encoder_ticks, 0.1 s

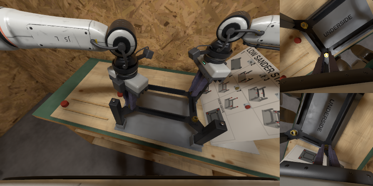R joints 111 50 -108 105 -78 85 -41, 450 -243 154, 0 0 -100, 100 5 0, 16. L joints 105 21 -98 108 -77 83 44, 381 38 153, 0 0 -100, -65 -76 0, 16. Torso joints 356. Base. Head 0 50. Camera 147 0 505, 64 0 -77, 0 -100 0
3307,2619,819,3242,1164,3016,1584,16,3248,2289,932,3278,1172,2995,2552,16,356,0,0,2048,2049,2617

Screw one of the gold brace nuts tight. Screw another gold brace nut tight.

3327,2616,793,3241,1175,3003,1892,10,3228,2292,955,3277,1160,3016,2254,10,355,0,0,2048,2049,2617
